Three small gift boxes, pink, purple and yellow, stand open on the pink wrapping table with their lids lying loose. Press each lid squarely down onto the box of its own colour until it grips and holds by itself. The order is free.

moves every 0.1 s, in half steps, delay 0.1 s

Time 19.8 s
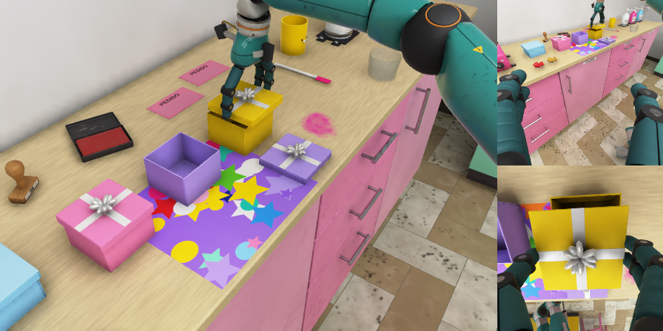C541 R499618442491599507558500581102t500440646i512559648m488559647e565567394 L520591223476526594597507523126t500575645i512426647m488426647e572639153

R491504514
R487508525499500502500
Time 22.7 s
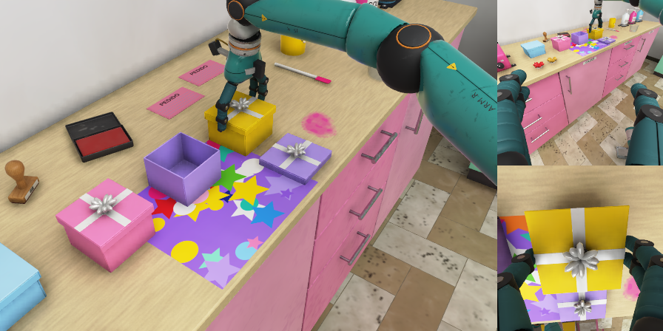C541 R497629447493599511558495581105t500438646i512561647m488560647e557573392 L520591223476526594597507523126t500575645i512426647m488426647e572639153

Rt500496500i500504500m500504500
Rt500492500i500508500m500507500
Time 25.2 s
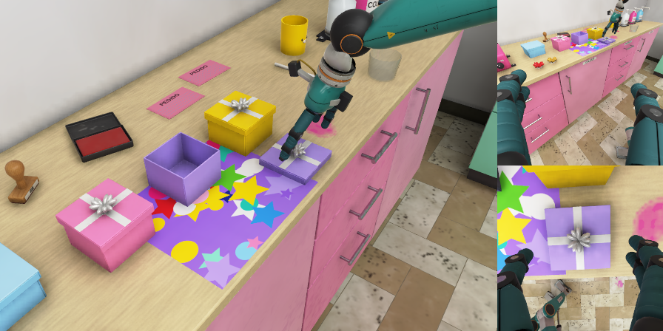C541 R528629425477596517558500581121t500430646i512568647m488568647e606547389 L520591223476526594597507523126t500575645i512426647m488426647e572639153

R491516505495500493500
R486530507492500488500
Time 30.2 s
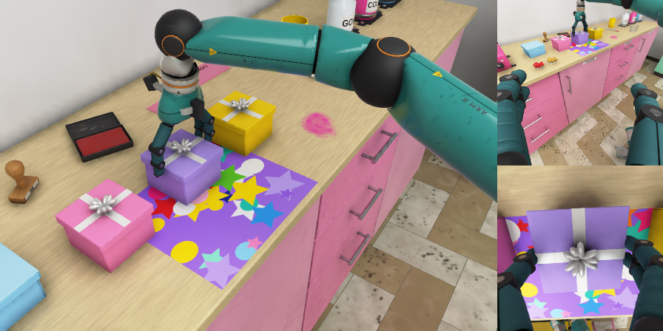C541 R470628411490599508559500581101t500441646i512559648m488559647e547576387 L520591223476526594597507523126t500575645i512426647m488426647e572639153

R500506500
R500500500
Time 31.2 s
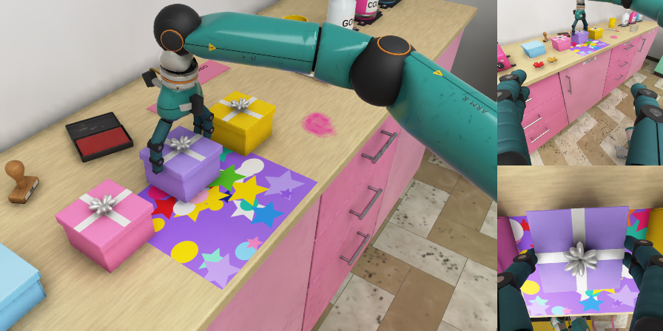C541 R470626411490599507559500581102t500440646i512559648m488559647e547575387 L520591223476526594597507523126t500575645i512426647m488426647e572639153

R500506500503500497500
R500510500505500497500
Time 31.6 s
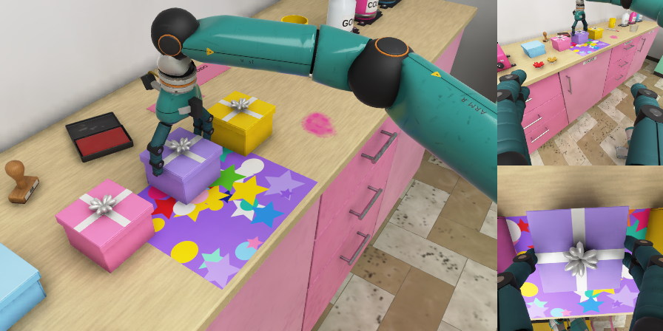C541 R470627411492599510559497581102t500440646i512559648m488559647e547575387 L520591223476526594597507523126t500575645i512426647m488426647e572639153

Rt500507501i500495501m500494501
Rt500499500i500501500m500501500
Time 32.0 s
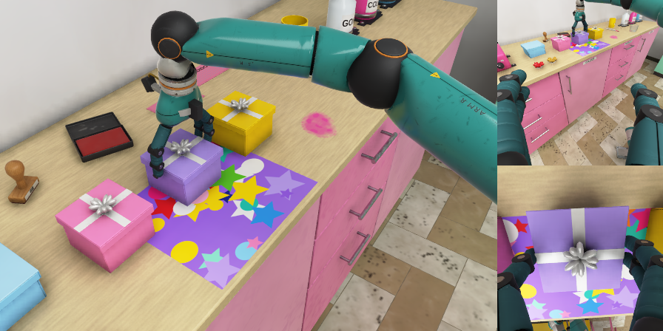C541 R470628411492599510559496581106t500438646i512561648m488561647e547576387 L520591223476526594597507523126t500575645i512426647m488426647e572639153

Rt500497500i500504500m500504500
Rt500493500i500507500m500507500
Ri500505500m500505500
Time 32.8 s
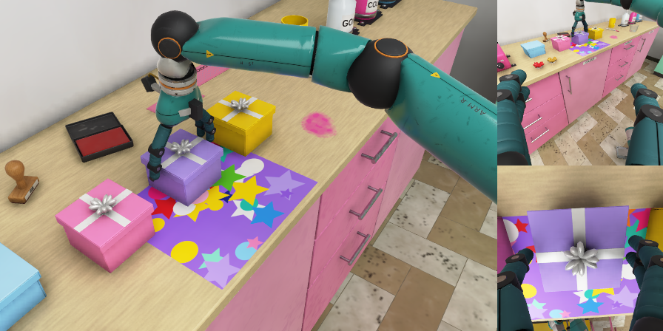C541 R470628411492599510559496581120t500430646i512568647m488568647e547576387 L520591223476526594597507523126t500575645i512426647m488426647e572639153

R503460497i500501500
R507456495502500501500
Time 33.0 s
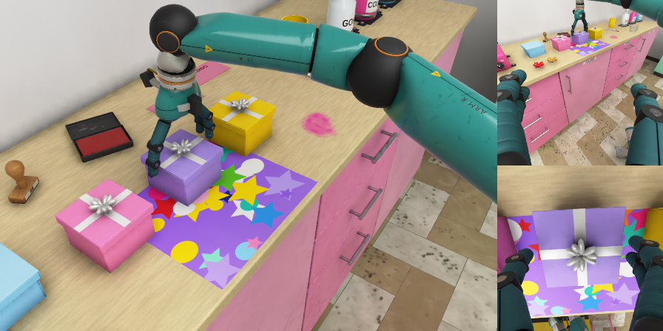C541 R470625411492599510559497581121t500430646i512568647m488568647e546575386 L520591223476526594597507523126t500575645i512426647m488426647e572639153

R521446487507500511500
R537434474512500520500
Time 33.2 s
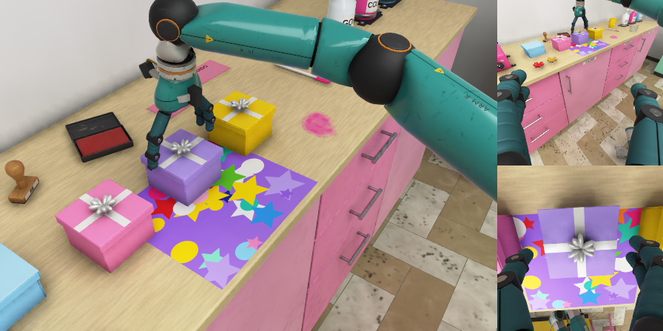C541 R471620410492599510559496581121t500430646i512569647m488568647e547573386 L520591223476526594597507523126t500575645i512426647m488426647e572639153

R553432463514500524500
R562436455514498524500
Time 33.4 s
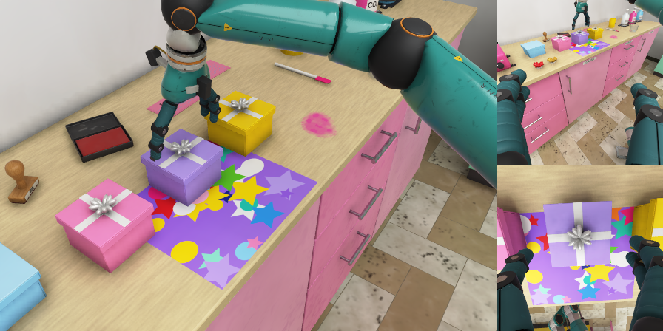C541 R474613408485598515559497581121t500430646i512569647m488568647e556568391 L520591223476526594597507523126t500575645i512426647m488426647e572639153

R565440452514498524500
R565442452512500526500e606456507
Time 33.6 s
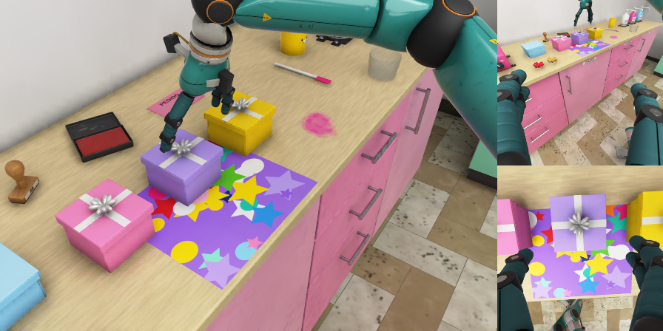C541 R481605404475595521559498581121t500430646i512569647m488568647e569562394 L520591223476526594597507523126t500575645i512426647m488426647e572639153

R556450460511500522500
R537464474507500514500
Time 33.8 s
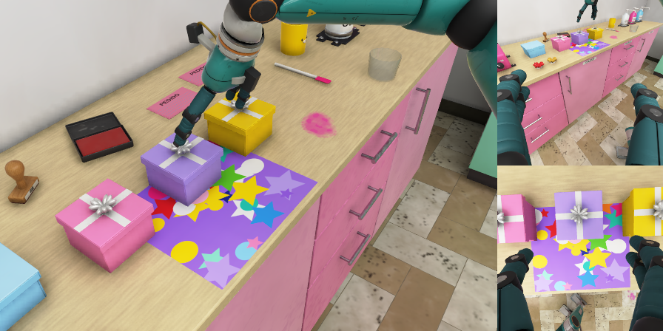C541 R487599399466590526559499581121t500430646i512569647m488568647e580557394 L520591223476526594597507523126t500575645i512426647m488426647e572639153

R519480487504498508500
R505494494500498503500
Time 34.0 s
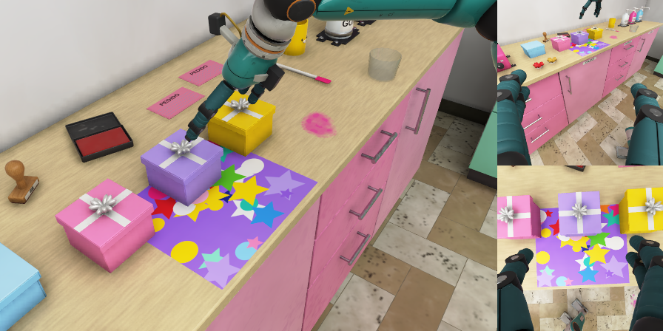C541 R492594395461587529559500581121t500430646i512569647m488568647e587555394 L520591223476526594597507523126t500575645i512426647m488426647e572639153

hold
hold
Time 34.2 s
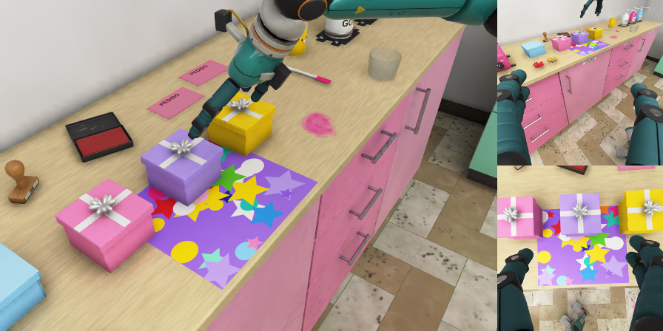C541 R493594395459586529558500581121t500430646i512569647m488568647e589554394 L520591223476526594597507523126t500575645i512426647m488426647e572639153

hold
hold
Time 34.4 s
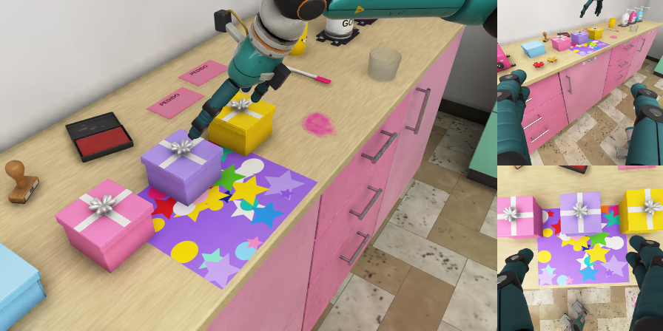C541 R493594395459587529558500581121t500430646i512569647m488568647e588554394 L520591223476526594597507523126t500575645i512426647m488426647e572639153

hold
hold
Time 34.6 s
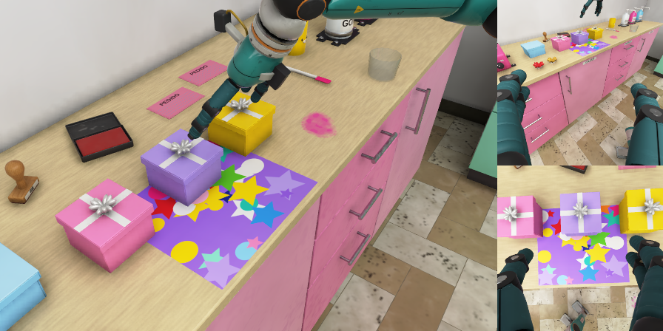C541 R493594395459587529558500581121t500430646i512569647m488568647e588554394 L520591223476526594597507523126t500575645i512426647m488426647e572639153

hold
hold
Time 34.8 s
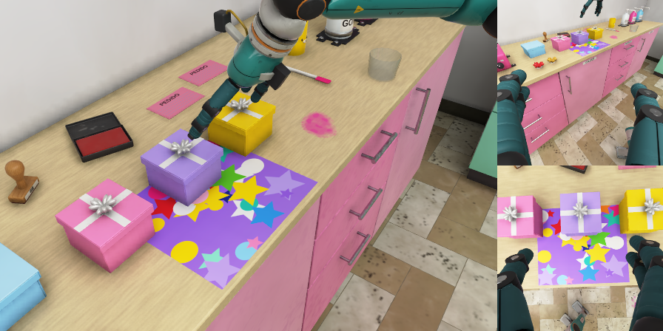C541 R493594395459587529558500581121t500430646i512569647m488568647e588554394 L520591223476526594597507523126t500575645i512426647m488426647e572639153

hold
hold
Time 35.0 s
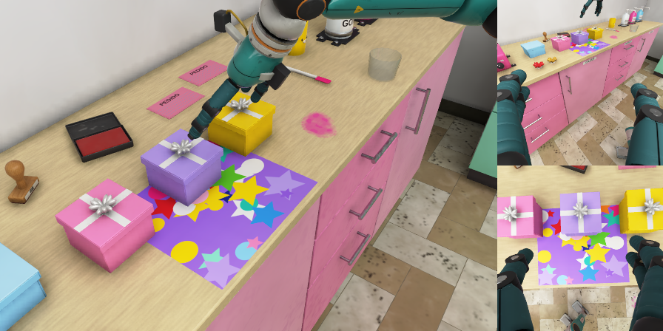C541 R493594395459587529558500581121t500430646i512569647m488568647e588554394 L520591223476526594597507523126t500575645i512426647m488426647e572639153

hold
hold
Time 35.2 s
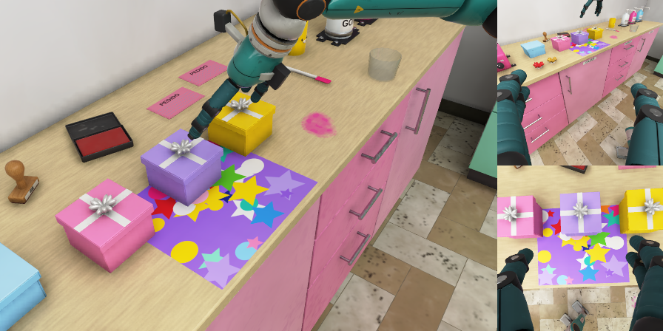C541 R493594395459587529558500581121t500430646i512569647m488568647e588554394 L520591223476526594597507523126t500575645i512426647m488426647e572639153

done
